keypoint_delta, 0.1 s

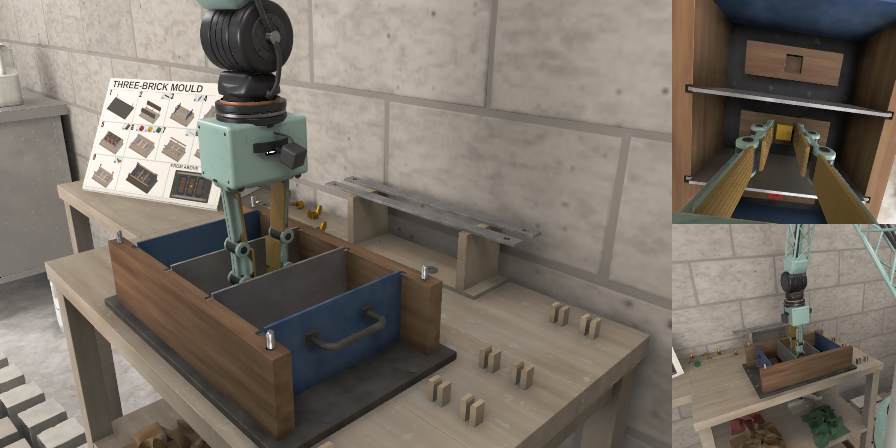R -110 378 754, 0 100 -1, -76 -1 -65, 34. Base. Camera 448, -1 35 94, 100 2 0

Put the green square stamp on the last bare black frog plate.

R500496500500501500500501500 B500500500
